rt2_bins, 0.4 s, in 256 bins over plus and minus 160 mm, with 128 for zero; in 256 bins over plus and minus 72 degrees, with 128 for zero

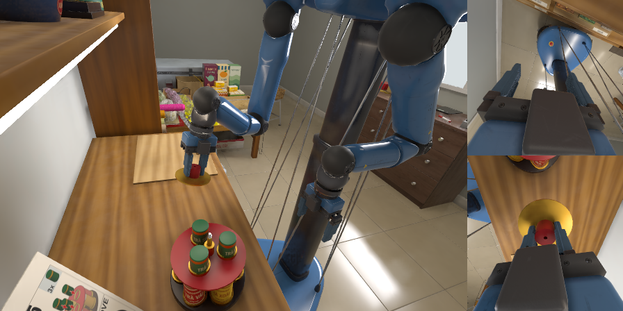R 440 -55 210, 20 8 -98, 98 3 20, 38. L 165 216 131, 0 0 -100, 0 -100 0, 94. Base. Camera 629 516 645, -42 -74 -53, -89 45 8

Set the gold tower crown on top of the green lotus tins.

0 150 203 132 124 132 155 254 128 128 128 128 128 128 0 128 128 128
